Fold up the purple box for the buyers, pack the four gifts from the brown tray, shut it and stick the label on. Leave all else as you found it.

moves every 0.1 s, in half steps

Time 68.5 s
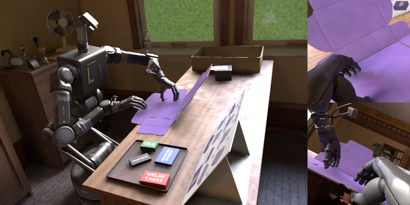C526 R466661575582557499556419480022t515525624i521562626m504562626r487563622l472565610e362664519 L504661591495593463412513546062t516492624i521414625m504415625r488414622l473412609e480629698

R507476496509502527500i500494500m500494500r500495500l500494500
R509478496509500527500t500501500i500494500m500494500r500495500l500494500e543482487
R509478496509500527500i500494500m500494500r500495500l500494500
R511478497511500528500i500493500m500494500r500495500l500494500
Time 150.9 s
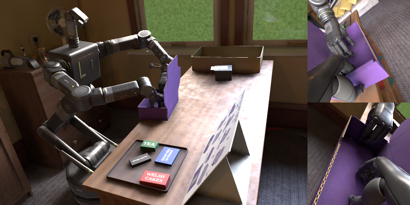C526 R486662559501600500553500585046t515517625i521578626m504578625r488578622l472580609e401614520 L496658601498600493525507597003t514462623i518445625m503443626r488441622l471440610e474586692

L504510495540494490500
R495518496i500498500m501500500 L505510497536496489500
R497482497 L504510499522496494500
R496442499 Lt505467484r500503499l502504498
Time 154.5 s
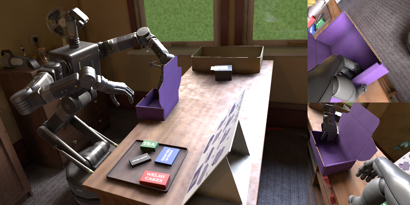C526 R448624520512597522595483527046t515516625i521577626m504578625r488578622l472580609e346600497 L498658600507599515540483590004t518465624i529447625m504446624r487446621l472448609e474580678

Lt498466483i492508497
Li492509496m501507496l501501499
Li494513494
Li496517492l502502499
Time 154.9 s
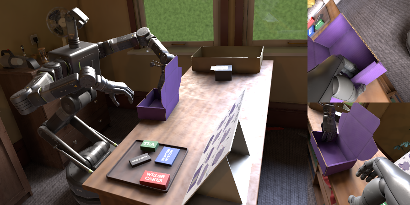C526 R448623520512597522595483527046t515516625i521577626m504578625r488578622l472580609e346600497 L498658600507599515541483590004t516463623i522444626m504445625r487446621l473448609e474580678

B506497500
Li499519491l501500500 B517492500
B529487500
B540482500
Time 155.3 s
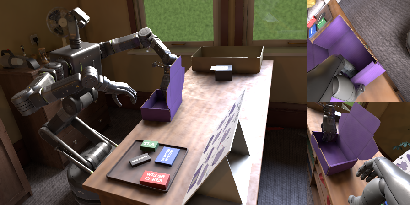C526 R454623514512597521595483527046t515516625i521577626m504578625r488578622l472580609e350600492 L503658594507599515541483590004t514463623i518445625m504445624r487447621l474449609e479581673

Li501520491r501505498l499500500 B549478500
B555475500
B559473500
Li497516493 B559473500
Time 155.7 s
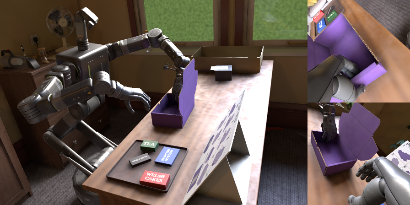C526 R470624494512597522595483527046t515516625i521577626m504578625r488578622l472580609e365600474 L520658574507599515541483590004t515464624i524445625m504445624r487447621l473448609e494580655

B557474500
B553476499
Li499518492m500507497l500501500 B545479499
Li500519491 B536484500
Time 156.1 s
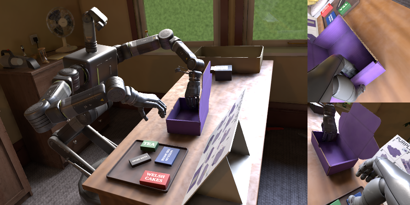C526 R485624476511597522595483527046t515516625i521577626m504578625r488578622l472580609e381600456 L535658556507599516541483590004t514464623i519445625m504445624r487447621l473449609e510580636

B524489500
B512494500
Li503521490
hold
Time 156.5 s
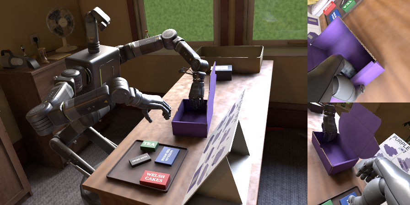C526 R488623473512597522595483527046t515516625i521577626m504578625r488578622l472580609e385600450 L538658553507599515541483590004t514464623i518445625m504445624r487447621l473449609e515580631

R499498502
hold
Li500520491
hold
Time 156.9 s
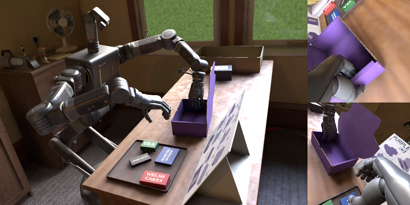C526 R488624473512597522595483527046t515516625i521577626m504578625r488578622l472580609e385600451 L538658553507599515541483590004t515464624i523445625m504446624r487448621l473449609e514580631

Li499518492r501504498
Li495514494m501505498
hold
Li497516493
L497498503500502500500i498518492
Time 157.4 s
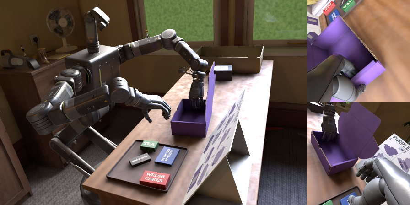C526 R488624473512597522595483527046t515516625i521577626m504578625r488578622l472580609e385600451 L538658553507599515541483590004t516464624i522444626m505445625r488448621l473449609e514580631

L487498511500508500500
L476500518500514500500
L471500523500516500500i496517492
L474500520500516500500
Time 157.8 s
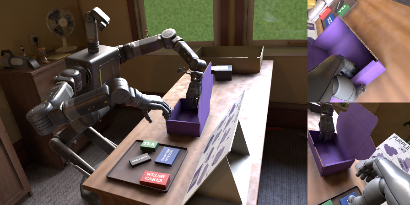C526 R488624473512597522595483527046t515516625i521577626m504578625r488578622l472580609e385600451 L534658555508599514547483586004t517464624i524444626m505446625r488448621l473449609e514580634

L484500512
L494500507i498519491
hold
hold
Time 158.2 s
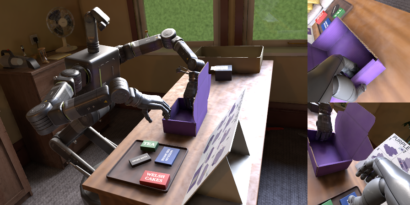C526 R488624473512597522595483527046t515516625i521577626m504578625r488578622l472580609e385600451 L532658556509599514551483584004t518463624i526444626m505446625r488449620l473449609e514580635

L499500502t498477491i494511496m500504499r500503499
Lt499494499i496502500m500501500r500502500
L500500500t500499500i499498501m500499500r500501500l500499500
L500494500t501500499i500497500m500498499r500500499l500498500
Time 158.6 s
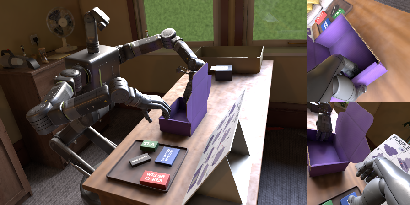C526 R488624473512597522595483527046t515516625i521577626m504578625r488578622l472580609e385600451 L532658557509599514551483584006t517466625i526444626m505445625r488447621l473449609e514580635

L502468501t500500499i500496500m500498500r500498499l500497500
L501436502500500500500t500501499i500496500m500497500r500497499l500497500
L499416502t499505500i499493500m500493501r500492500l500493500
L498424506498498499500t499511500i499489500m500488500r500486500l499484500
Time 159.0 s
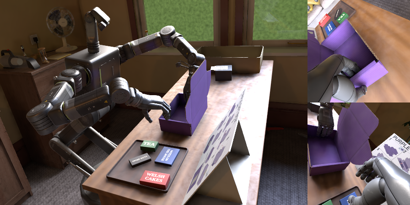C526 R488624473512597522595483527046t515516625i521577626m504578625r488578622l472580609e385600451 L533648556509599514551483584013t517468624i526439626m505441625r488443620l473445609e513575636

L503446513493490504500t498509500r500488501
L510468524485480508500t499505500i497494500m499493500r500491501l500491501
L514484531478474511500l501494500
L514494531478472511500i497500500
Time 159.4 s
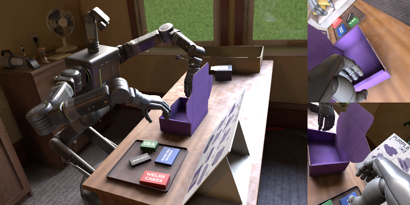C526 R488624473512597522595483527046t515516625i521577626m504578625r488578622l472580609e385600451 L534640560503600506541493591031t516477624i523430626m504431625r487430621l472431609e512573645

L507508521486482506500
L502518509t499500500
L498520499
L500520500
